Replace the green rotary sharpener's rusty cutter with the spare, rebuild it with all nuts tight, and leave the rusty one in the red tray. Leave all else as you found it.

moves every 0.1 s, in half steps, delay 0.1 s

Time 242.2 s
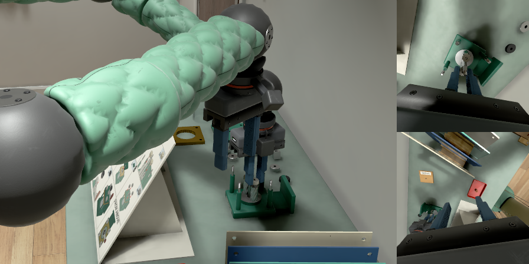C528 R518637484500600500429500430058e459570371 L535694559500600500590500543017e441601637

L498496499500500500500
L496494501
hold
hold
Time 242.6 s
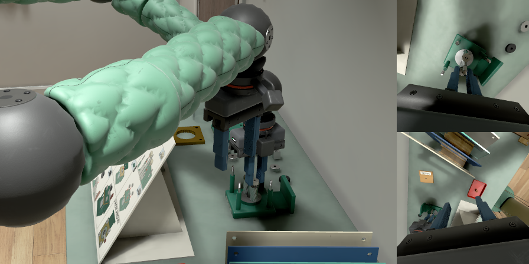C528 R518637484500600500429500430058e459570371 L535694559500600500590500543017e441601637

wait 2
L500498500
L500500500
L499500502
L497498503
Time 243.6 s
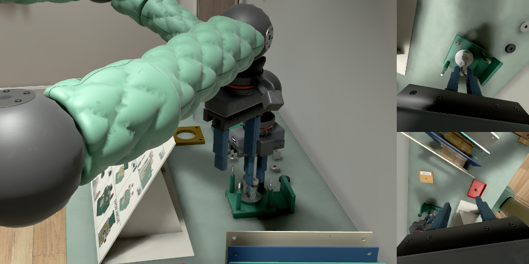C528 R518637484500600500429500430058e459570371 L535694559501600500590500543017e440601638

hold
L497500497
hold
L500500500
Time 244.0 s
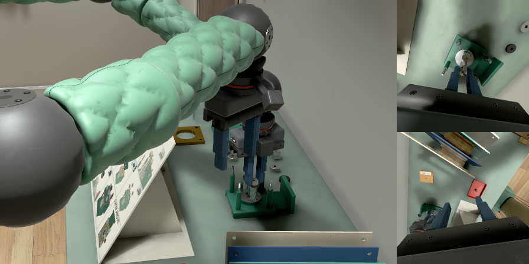C528 R518637484500600500429500430058e459570371 L535694559500600500590500543017e441601637

L501498502
hold
L498496501
L496496501
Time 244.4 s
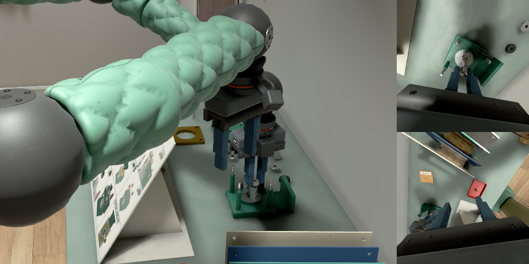C528 R518637484500600500429500430058e459570371 L535694559500600500590500543017e441601637

hold
hold
hold
L498500499
L498504499
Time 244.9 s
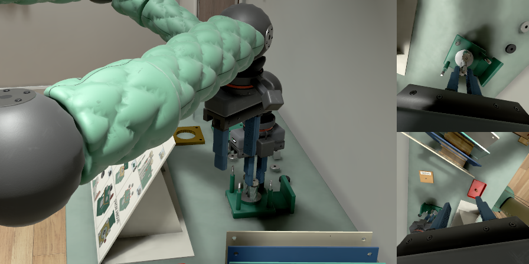C528 R518637484500600500429500430058e459570371 L535694559500600500590500543017e441601637

L498508501
L498508501
L496506501
L496504501
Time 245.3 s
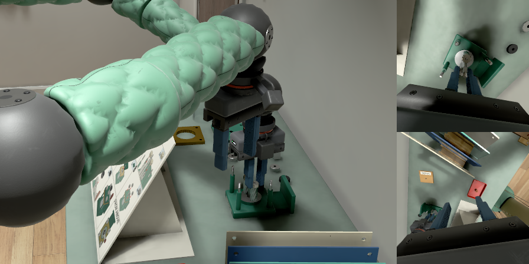C528 R518637484500600500429500430058e459570371 L535696559500600500590500543017e441602637

L498496501
hold
hold
hold
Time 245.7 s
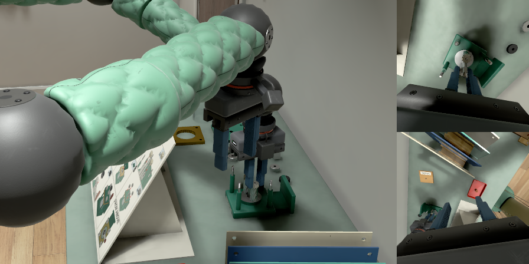C528 R518637484500600500429500430058e459570371 L535696559500600500590500543017e441602637

hold
hold
L496498501500500500511
hold
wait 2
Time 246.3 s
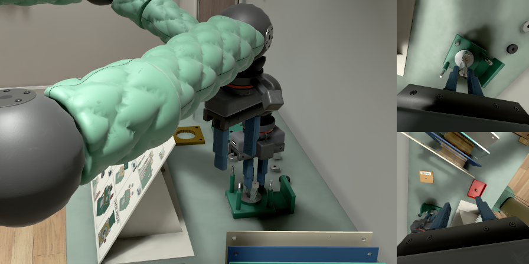C528 R518637484500600500429500430058e459570371 L535696559500600500590500543028e441602637

L498496499
hold
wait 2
L498476499
L498454499
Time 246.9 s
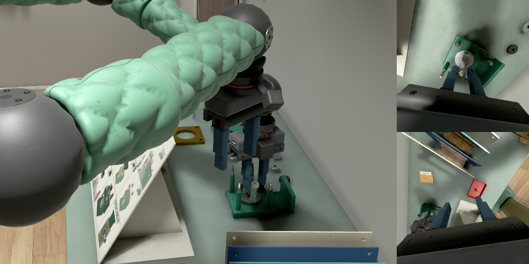C528 R518637484500600500429500430058e459570371 L535696559500600500590500543028e441602637

L498428499
L496420501e508470494
L493426508500496500500
L494442521500492500504
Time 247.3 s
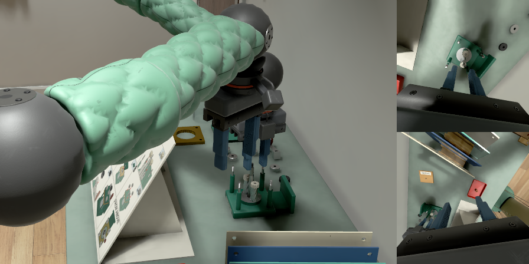C528 R518637484500600500429500430058e459570371 L535682559500600500590500543028e440597639

L488468538500488500500
L487482550500484500507
L483494557500482500500
L482498566500478500504e480504523
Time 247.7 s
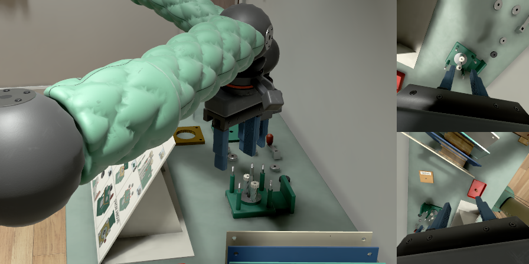C528 R518637484500600500429500430058e459570371 L533676567500600500586500551035e436593645

L477502583500472500500e469506534
L475502597500468500505e461506540
L471504610500464500500e456510543
L471504610500464500505e457510539
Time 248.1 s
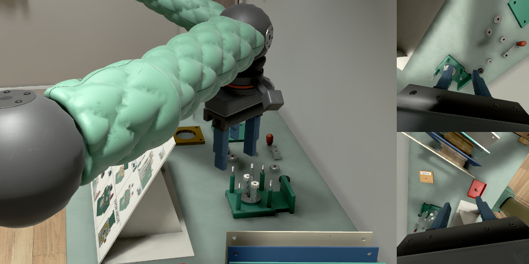C528 R518637484500600500429500430058e459571371 L528677585501600500574500567044e427593654

L469508612500462500500e457510537
L470506612500462500505e453508538
L471504610500464500500e457510533
L471502610500464500505e460508530
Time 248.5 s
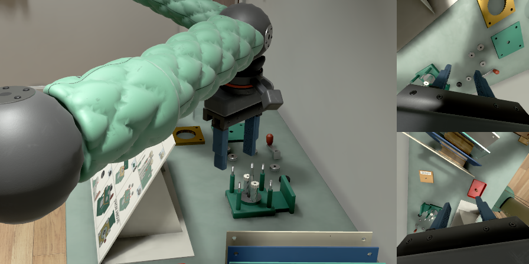C528 R518637484500600500429500430058e459570371 L523679606501600500556500583054e414593665

L472500608500464500500e458504527
L469504610502462501505e459510525
L472500608500462500500e466506521
L470508608500464500505e470510518
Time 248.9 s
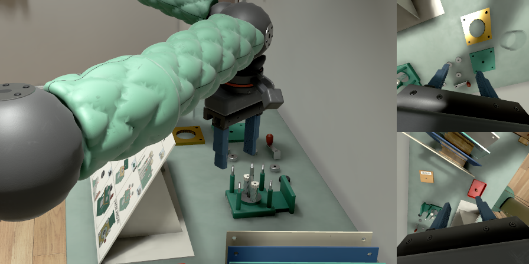C528 R518636484500600500429500430058e459570371 L517680632500600500529500596064e402593674

L473502611500464500500e470508516
L472500608502464501503e471504514
L472506592502468501500e485510508
L479502577500474500500e493510504
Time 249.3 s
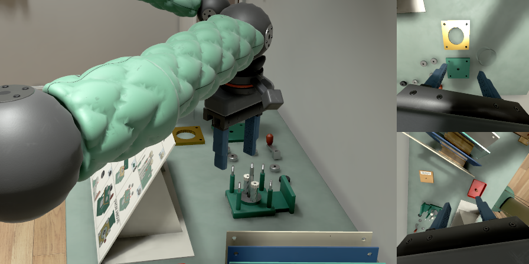C528 R518637484500600500429500430058e459570371 L511682655500600500504500600072e391593679

L483500564500478500500
L483506557500480500504
L486516546502484501500
L488524540502486501500
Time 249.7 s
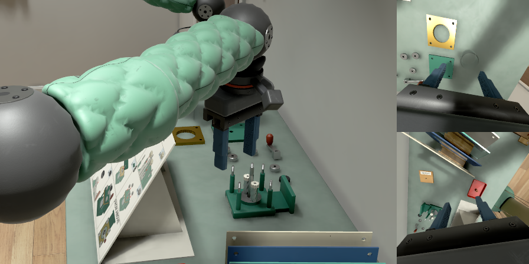C528 R518637484500600500429500430058e459571371 L509683667500600500490500599076e386594682

L492530520
L496530507
L499516498501500498500
hold
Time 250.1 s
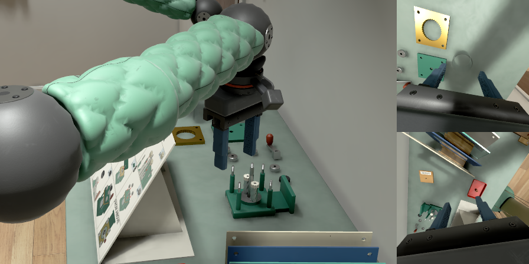C528 R518637484500600500429500430058e459571371 L507690672500600500484500599076e385596682

hold
hold
hold
hold
hold
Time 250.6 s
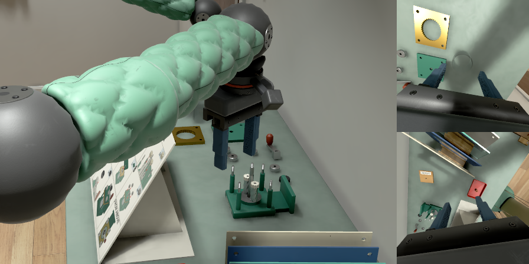C528 R518637484500600500429500430058e459571371 L507690672500600500484500599076e385596682

L499496496
hold
hold
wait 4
L498512499
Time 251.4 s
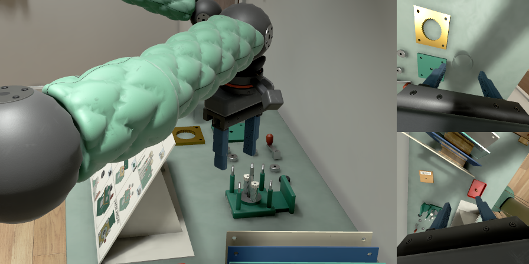C528 R518637484500600500429500430058e459571371 L507690672500600500484500599076e385596682

L498526499
L499540498e532520484
L499544498e534518483
L499542498
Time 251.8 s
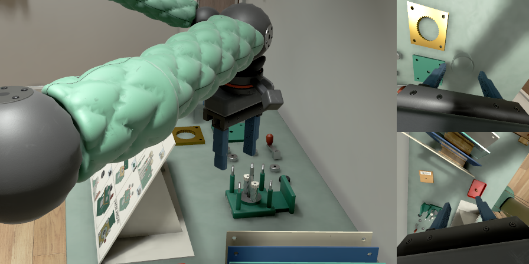C528 R518637484500600500429500430058e459571371 L507697672500600500484500599076e387598681

L497536497
L497528497
L496520499
L498508499
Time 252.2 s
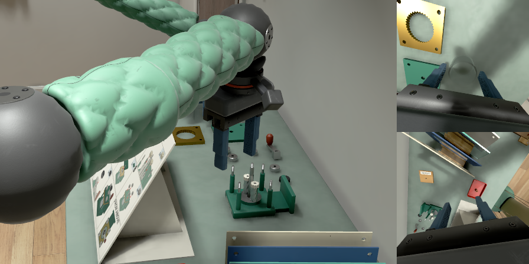C528 R518637484500600500429500430058e459571371 L507705672500600500484500599076e389601680

hold
hold
L499496498500500500480
hold
hold
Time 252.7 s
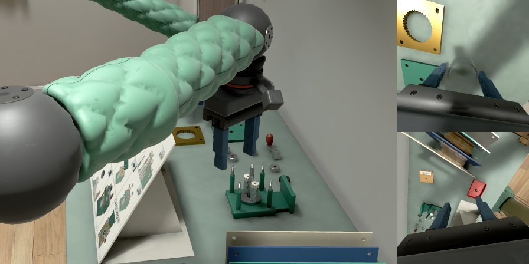C528 R518637484500600500429500430058e459571371 L507706672500600500484500599076e389602680

hold
hold
hold
L499480489500500500494
L502466478
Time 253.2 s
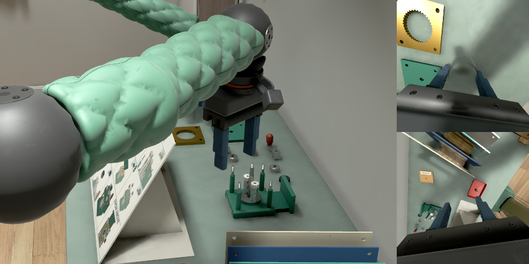C528 R518637484500600500429500430058e459571371 L507706672500600500484500599060e389602680

L507462464
L508466452
L510472445e532496484
L513474437e537496482
